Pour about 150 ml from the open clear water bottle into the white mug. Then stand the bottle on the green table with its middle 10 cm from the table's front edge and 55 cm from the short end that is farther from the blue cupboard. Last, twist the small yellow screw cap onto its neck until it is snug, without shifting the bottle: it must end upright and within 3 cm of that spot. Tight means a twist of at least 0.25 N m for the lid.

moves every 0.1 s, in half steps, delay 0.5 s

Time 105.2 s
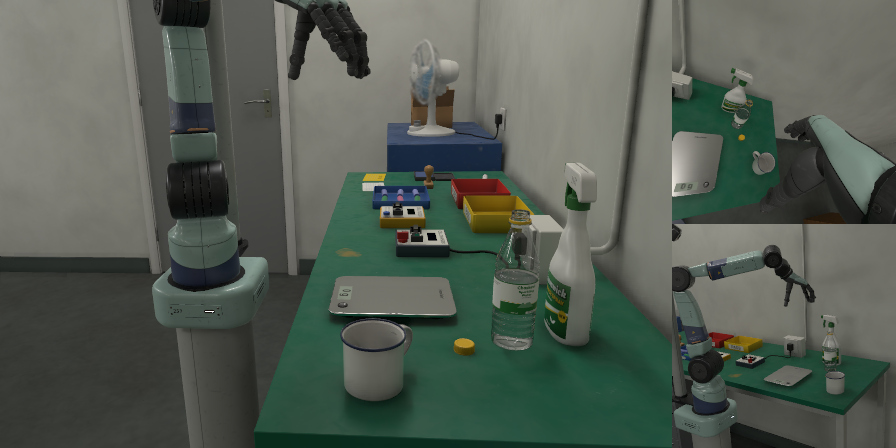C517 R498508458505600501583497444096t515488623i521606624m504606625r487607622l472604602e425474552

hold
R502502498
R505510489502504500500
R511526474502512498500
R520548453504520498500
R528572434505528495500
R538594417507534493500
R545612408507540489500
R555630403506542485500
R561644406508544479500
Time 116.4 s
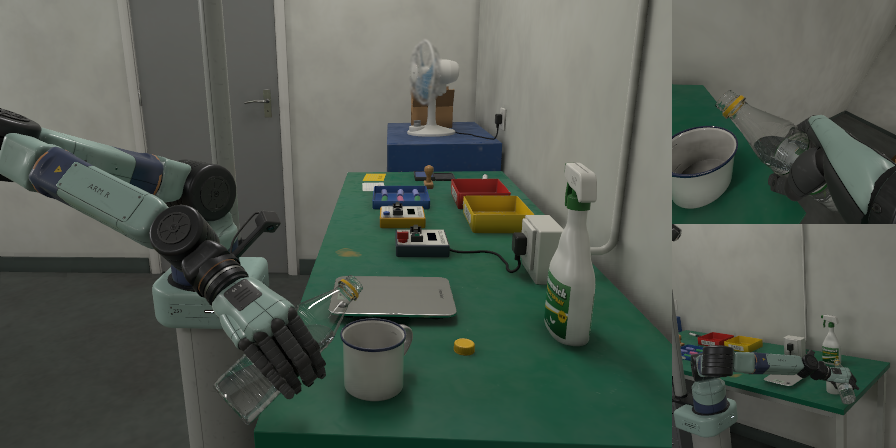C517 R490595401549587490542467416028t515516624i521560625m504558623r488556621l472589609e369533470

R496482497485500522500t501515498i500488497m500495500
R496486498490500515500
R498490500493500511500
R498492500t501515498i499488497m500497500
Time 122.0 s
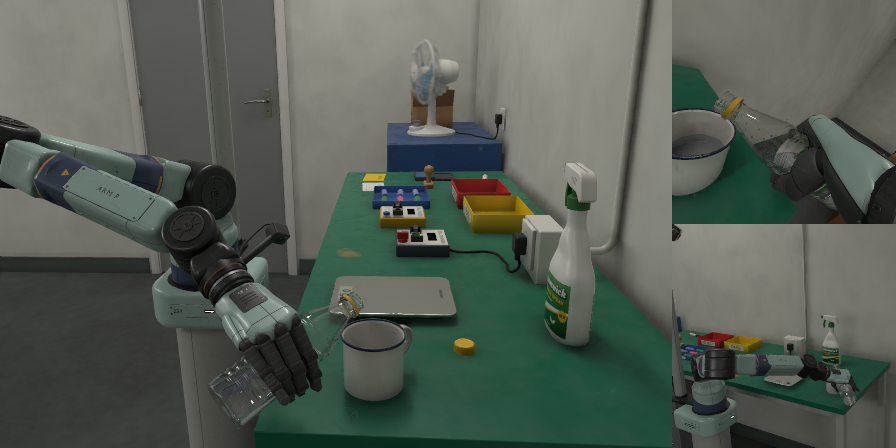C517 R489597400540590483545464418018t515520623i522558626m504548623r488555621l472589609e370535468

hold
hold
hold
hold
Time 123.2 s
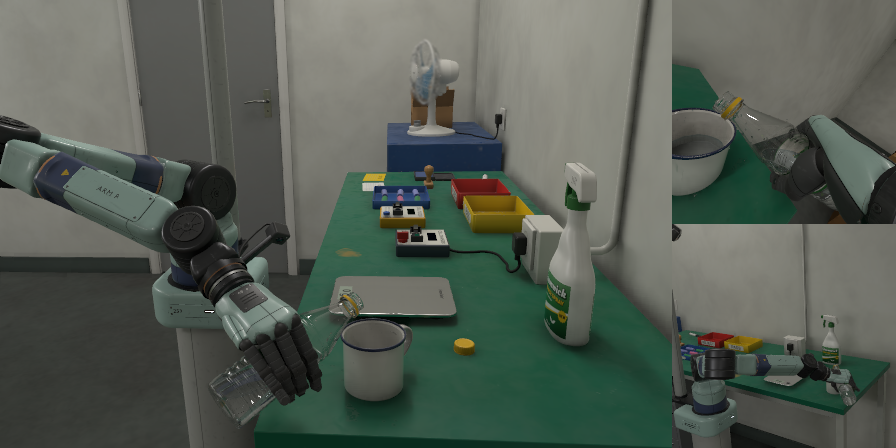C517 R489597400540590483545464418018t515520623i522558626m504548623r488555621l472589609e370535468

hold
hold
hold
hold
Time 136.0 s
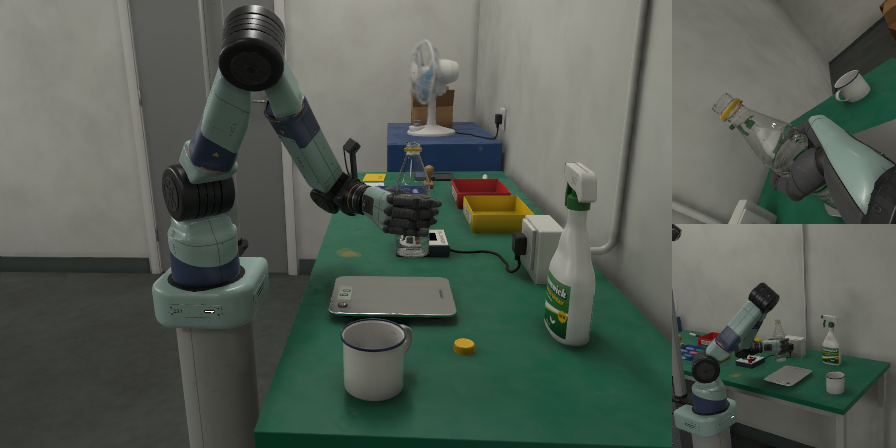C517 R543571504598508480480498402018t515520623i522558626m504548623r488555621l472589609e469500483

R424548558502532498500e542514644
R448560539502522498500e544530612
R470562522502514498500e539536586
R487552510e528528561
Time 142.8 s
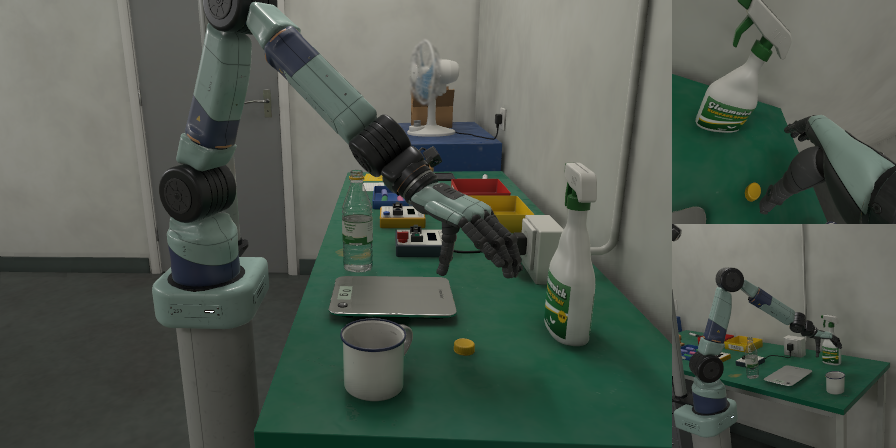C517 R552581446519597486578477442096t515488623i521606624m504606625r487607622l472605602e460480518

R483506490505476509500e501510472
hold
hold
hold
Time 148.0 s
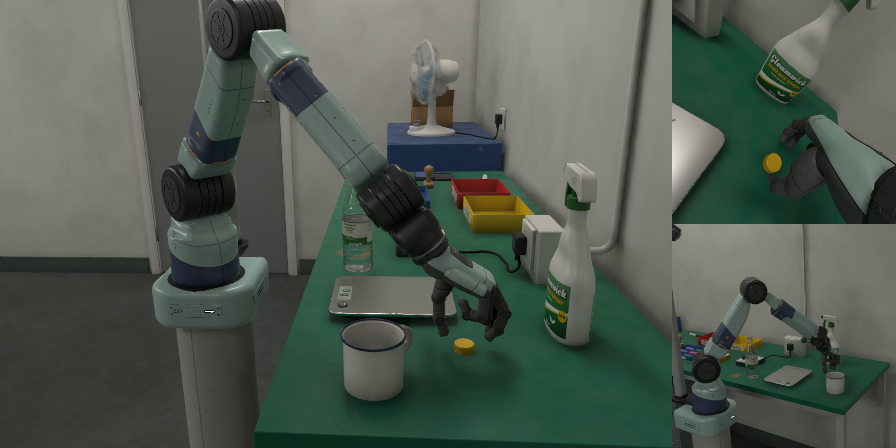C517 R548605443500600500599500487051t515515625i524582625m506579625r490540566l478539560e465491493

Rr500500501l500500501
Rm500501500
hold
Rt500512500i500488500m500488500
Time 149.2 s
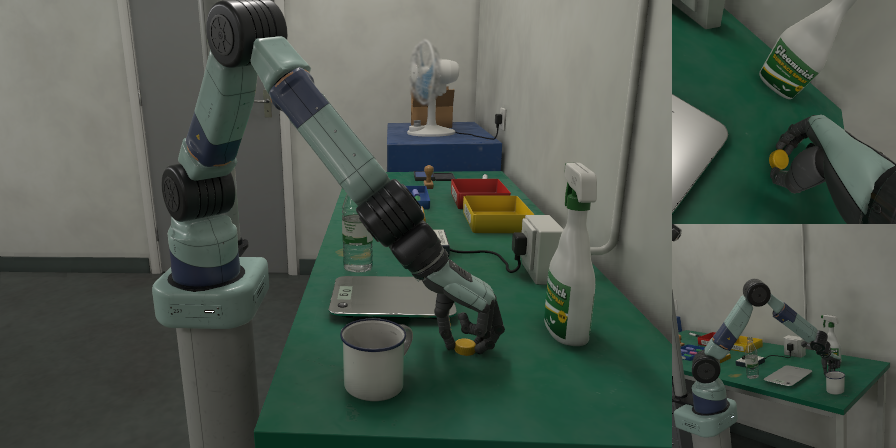C517 R548609443500600500599500487026t515525625i524566626m507567626r490540566l479539560e466493489

Rm499495498r500500497
Rr500500497l500500498
Rt501510498r500501497l500500498
R500498502500498500500m500495499l500500498
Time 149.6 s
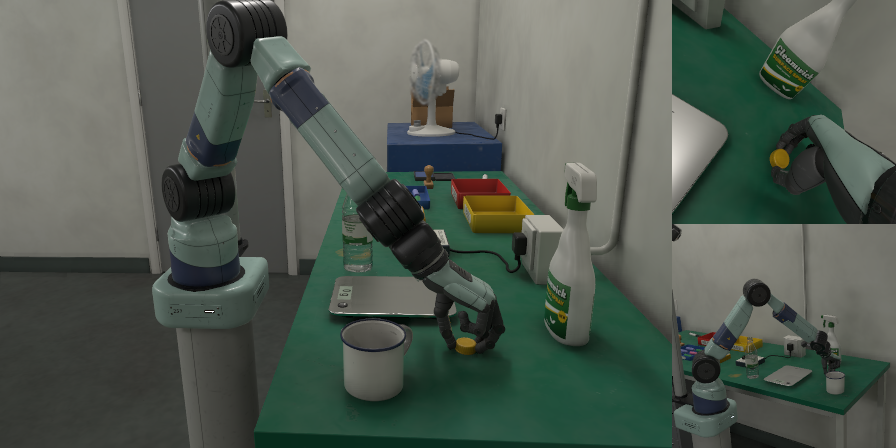C517 R548609443500600500599500487025t515527624i524567625m507567625r490540563l479539557e466493489

R498482504500492500500r500501498l500501498
R497460506500484500500r500501498l500501498
R495428511500474500500t501511497
R494402517500464500500i499494498r500501499l500501499e476470533
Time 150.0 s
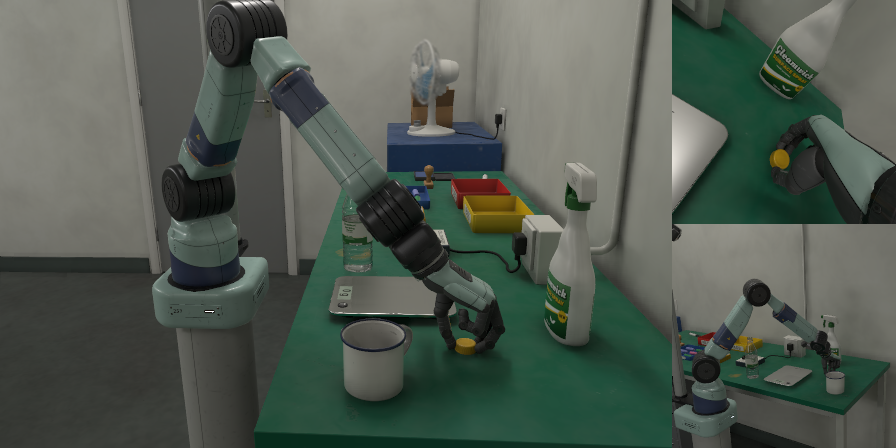C517 R548609443500600500599500487025t515527624i524567625m506567625r490540559l479540554e466493489

R491384523500454502500t501512497m500494498r499502499
R488374532500446502500t501512497i499493498
R481376543500438502500t501513497
R476380555500432500500
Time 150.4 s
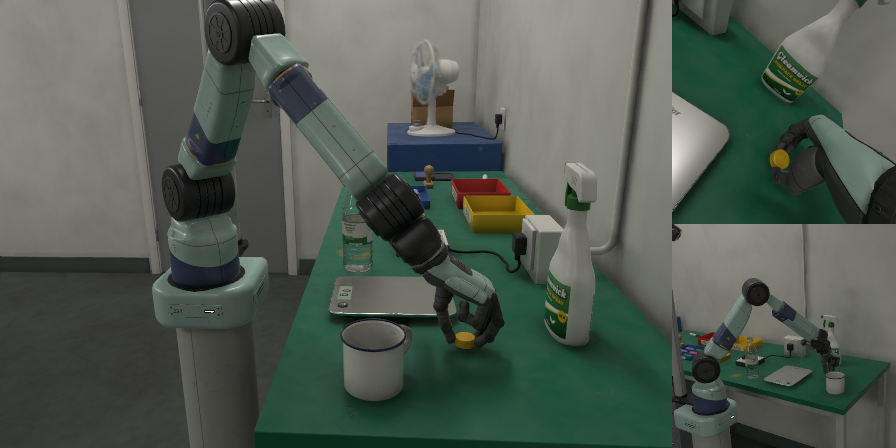C517 R548605444500600500600500492025t515527624i524567625m506567625r490541557l478541552e465493490

R472392568500426500500
R469402578502422500500
R466412587502420502500
R464418589502420502500
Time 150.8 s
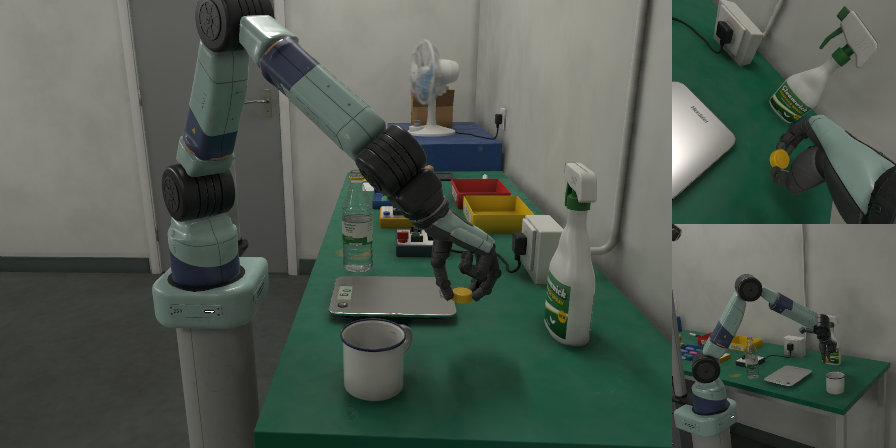C517 R546587448500600500598500518024t515527624i523566625m506567625r490543556l478542551e460488496

R465418591502420500500e489488526
R465420591502420500500
R467420591502418500500
R467420591500418502500
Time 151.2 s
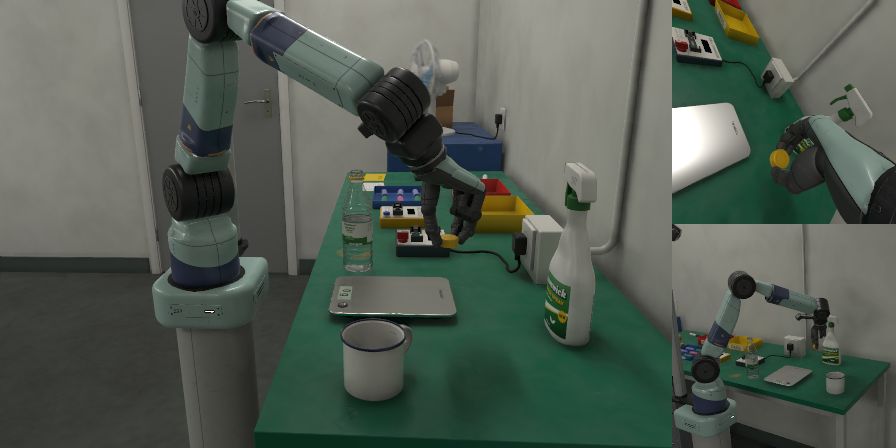C517 R542569459500600499583500555024t515527624i523566625m506567625r490543556l478542551e454484499

R466422589500420502500
R468426586500426502500
R473434576502434502500
R477446563502444502500
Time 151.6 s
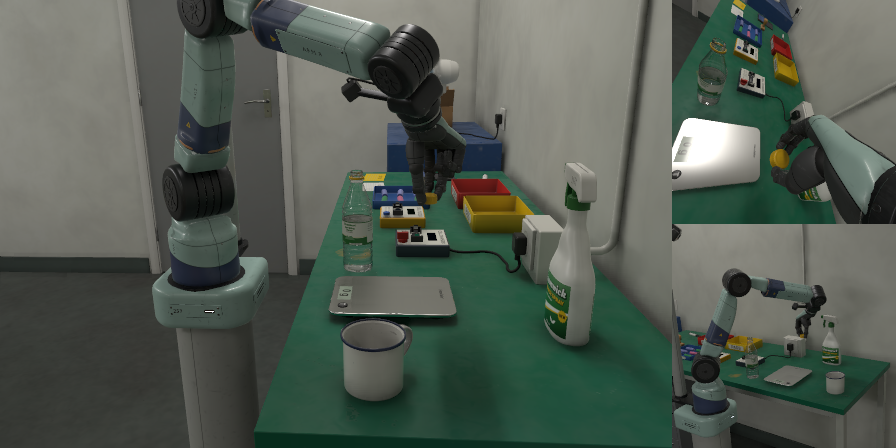C517 R536556474501600500551500586024t515527624i523566625m506567625r490543556l478542551e452481503

R485464540502462502500
hold
hold
hold
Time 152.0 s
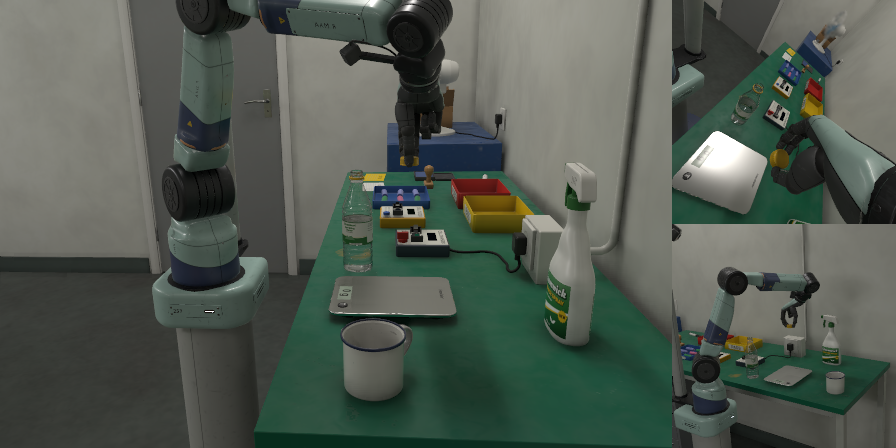C517 R531543488500600499510501600024t515527624i523566625m506567625r490543556l478542551e450480507

R500500502500500500500
hold
hold
R500502504500498500500
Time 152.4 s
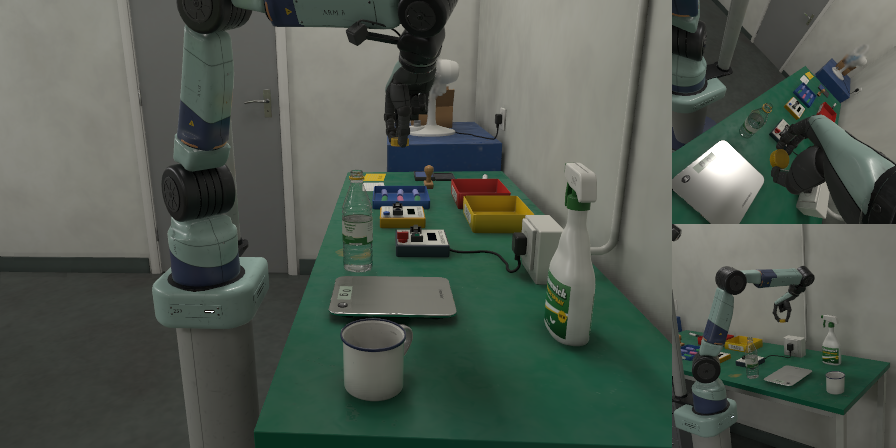C517 R528538494500600500489500599024t515527624i523566625m506567625r490543556l478542551e450479509

R499506512500492500500e505498509
R501510522500486500500e510498515
R500512532500478500500e513498523
R499516540500472500500e513496525
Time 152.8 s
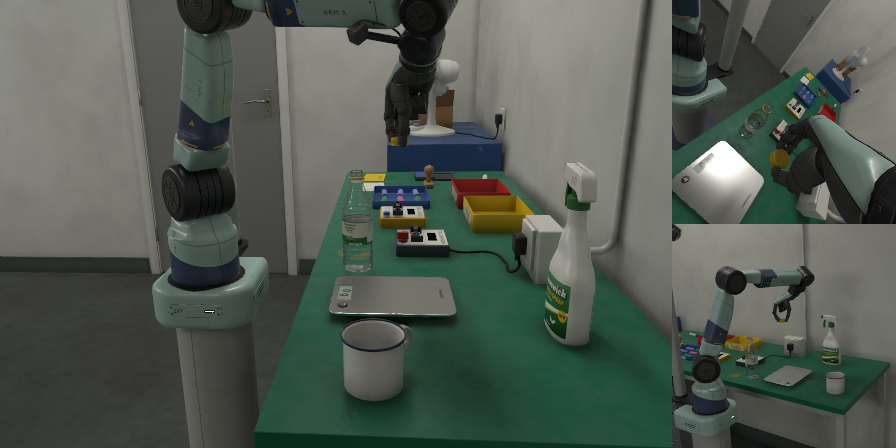C517 R528538495500600500488500599024t515527624i523566625m506567625r490543556l478542551e450479509

R496518549500466500500e514496531
R493520555500462500500e515496537
R489520562500456500500e515496540
R486520566500452500500e512494545
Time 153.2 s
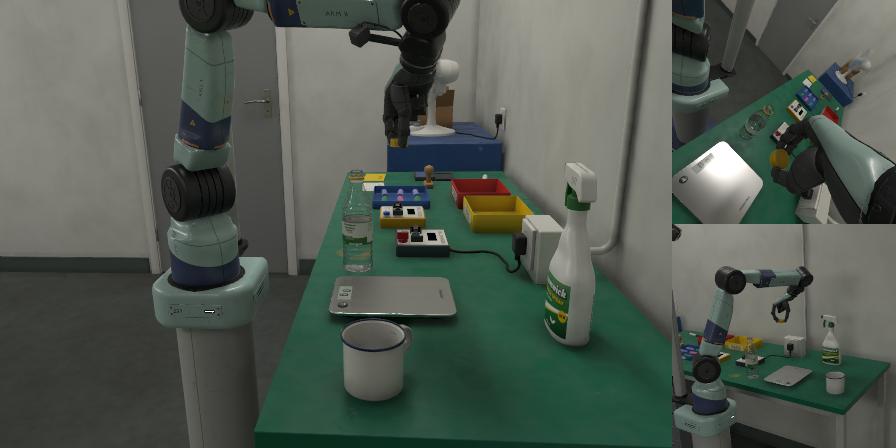C517 R528539497500600500484500599024t515527624i523566625m506567625r490543556l478542551e451479510

R484518568500450500500e510494549
R480516569500448500500e506494552
R476514567500446500500e502494552
R474512566500446500500e496494551
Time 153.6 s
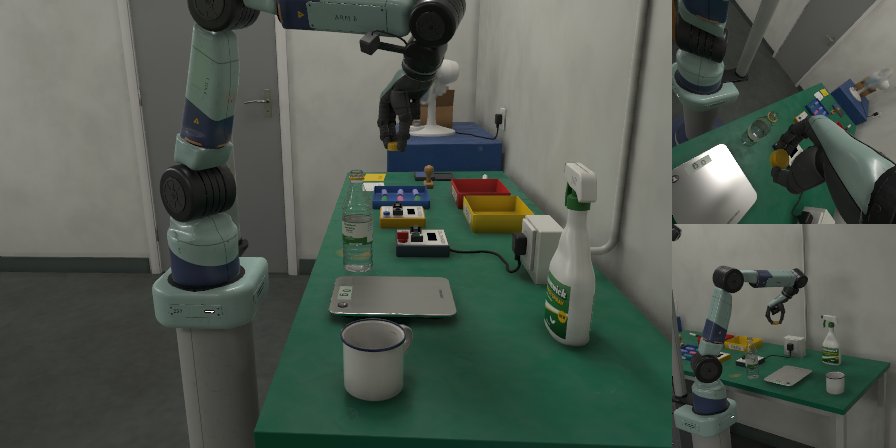C517 R527541505500600500465500594024t515527624i523566625m506567625r490543556l478542551e453478515

R472510564500448500500e492494549
R469508558500450502500e488494548
R468508554500452500500e485494544
R468506548500454500500e481494539
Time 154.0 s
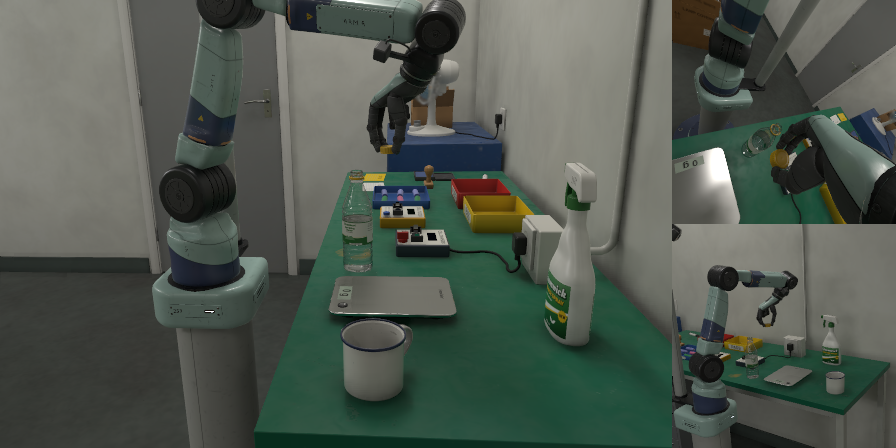C517 R525544516500600500440500580024t515527624i523566625m506567625r490543556l478542551e455478522

R469504544500458500500e480494533
R472502538500464502500e481496528
R476502531500468500500e483496524
R479502525500474500500t500513497m500493498e484496518
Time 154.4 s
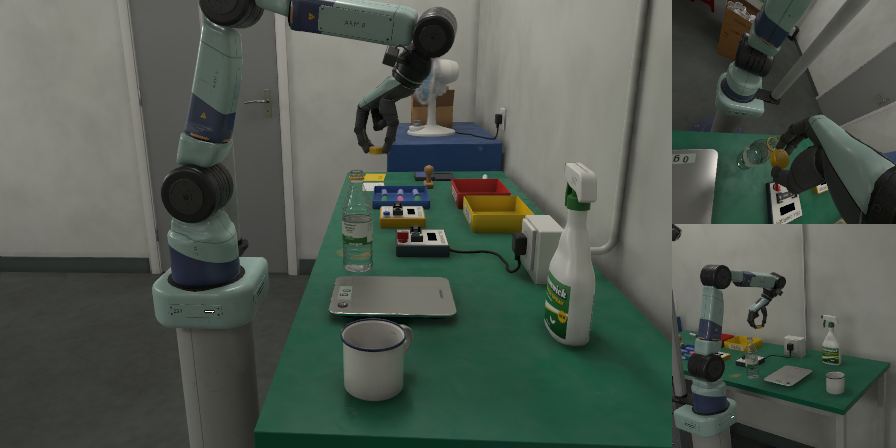C517 R520546526500600500419500559024t515527624i523566625m506567625r490543556l478542551e454476531

R482502520500480500500e486498514
R488500516500486500500
R491500509500490502500
hold
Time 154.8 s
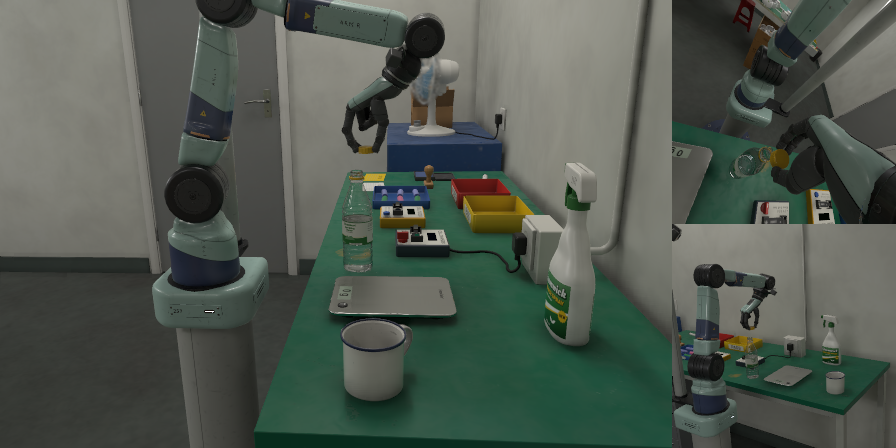C517 R515547534500600500407500537024t515527624i523566625m506567625r490543556l478542551e450475538

hold
R500500500500500500500
hold
hold
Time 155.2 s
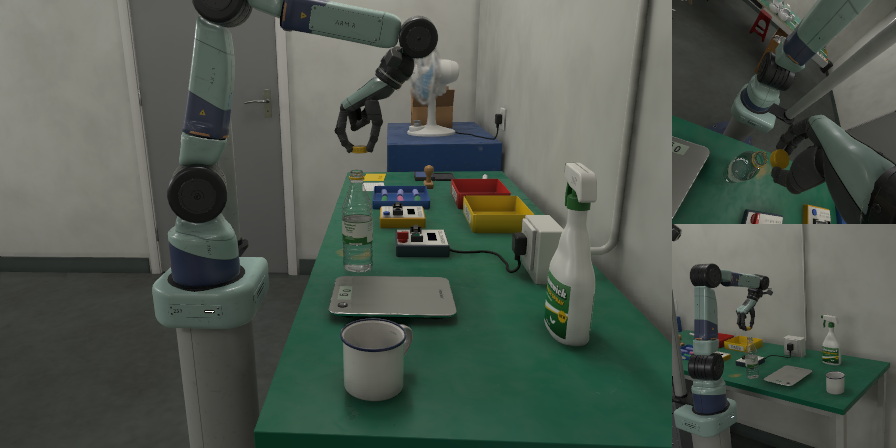C517 R512547536500600500404500528024t514527624i523566625m506567625r490543556l478542551e448475539

R497510492
R494522485
R493532479
R493538479
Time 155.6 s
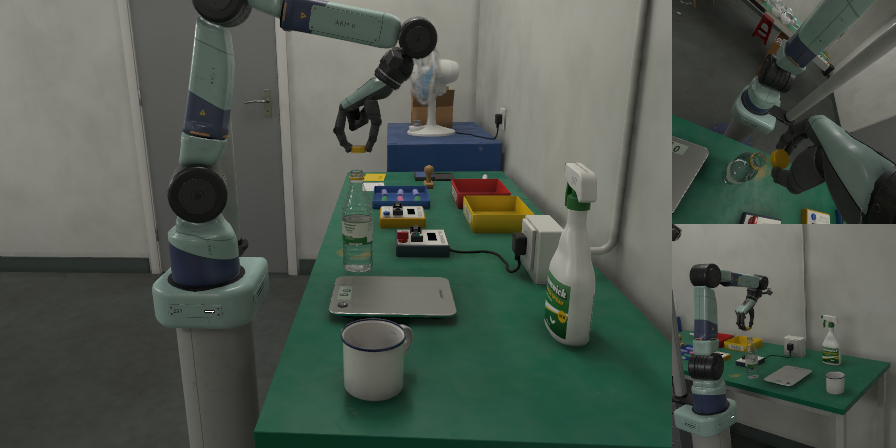C517 R512547537500600500404500527024t514527624i523566625m506567625r490543556l478542551e448475539

R494538485
R497534490
R498526496
R500518498
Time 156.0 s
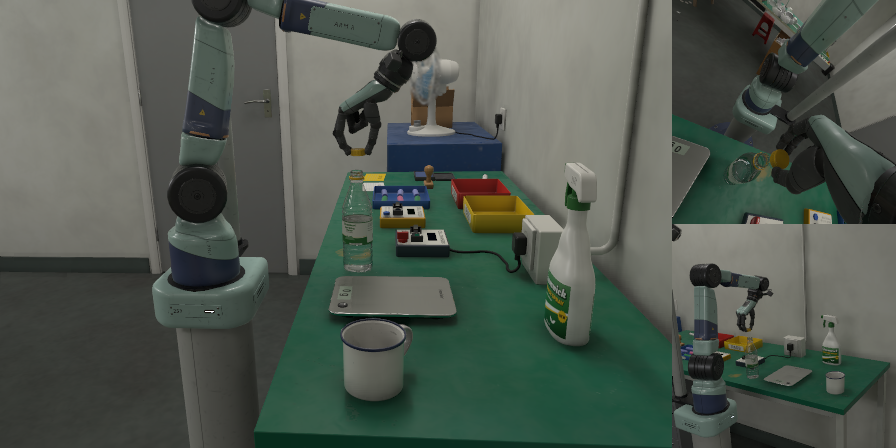C517 R512549535500600500404500527024t514527624i523566625m506567625r490543556l478542551e448475539

hold
hold
hold
hold
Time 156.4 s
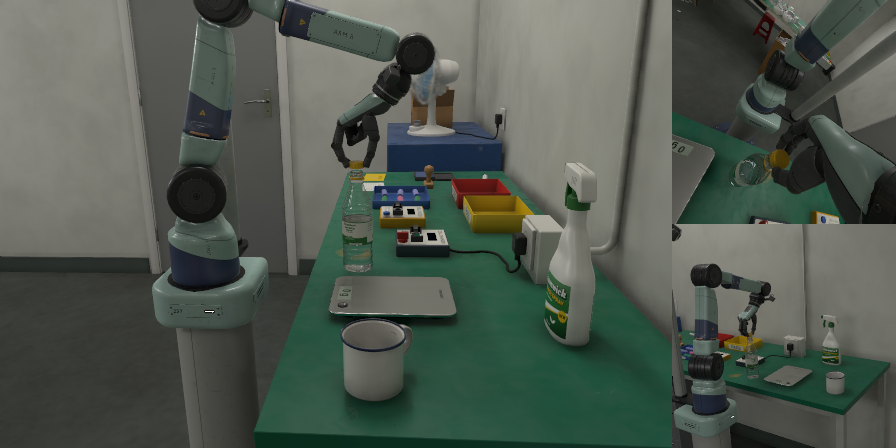C517 R511555533500600500404500527024t514527624i523566625m506567625r490543556l478542551e449475539

R500502500t502519494i499491498m500490496
R500504500t503521493i499490497m500489495
R500506500t503522493i499489497m500488495
R500508500
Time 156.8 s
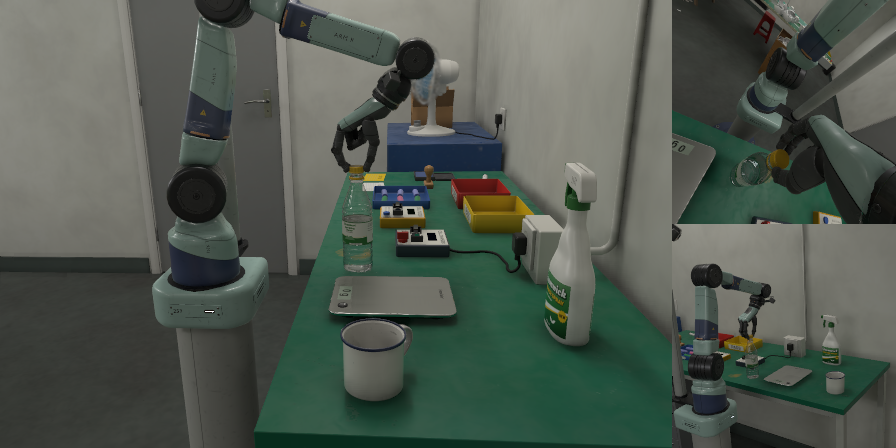C517 R511557533500600500404500527024t514527624i523566625m506567625r490543556l478542551e449475539

R500508500i498489497
R500508500
R500508500500512500500
R500508500500536500500
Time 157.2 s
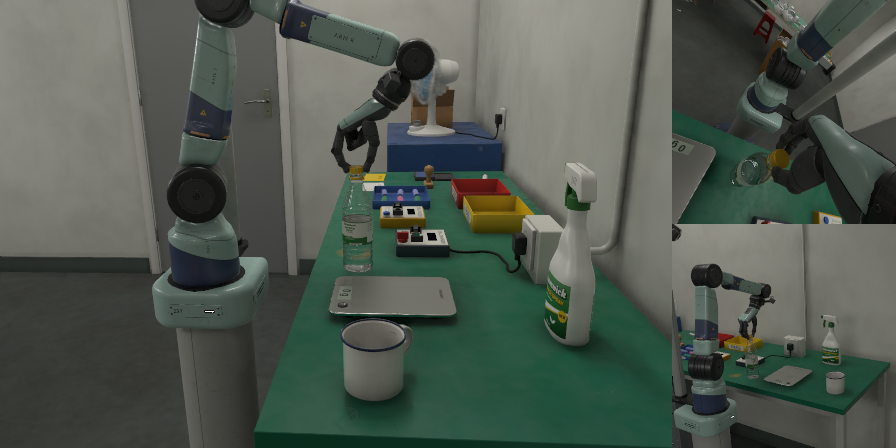C517 R511557533500600500404500527023t515528624i524566625m506566625r490543556l478542551e450475539

R500506500500558500500
R500504500500572500500
R500506500500576500500
R500506498500578500500
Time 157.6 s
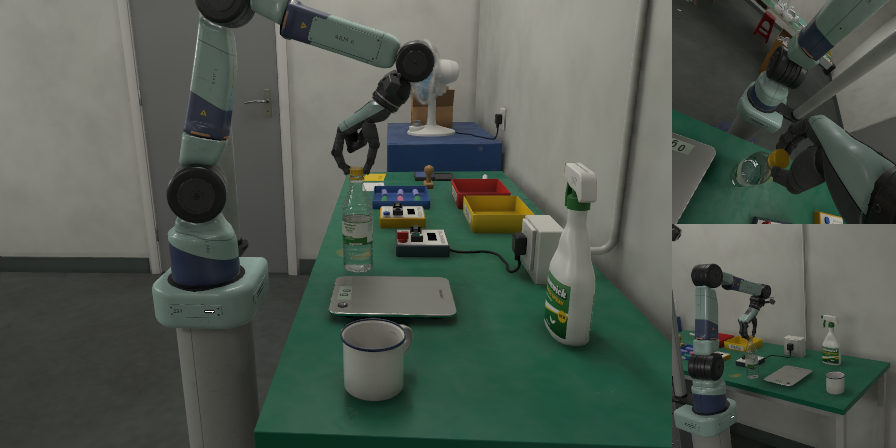C517 R511558533500600500404500527023t515527624i524566625m507566624r490543556l478542551e450475539

R500506500500580500500
R500506500500580500500
R498504500500566500500
R500504500500542498500
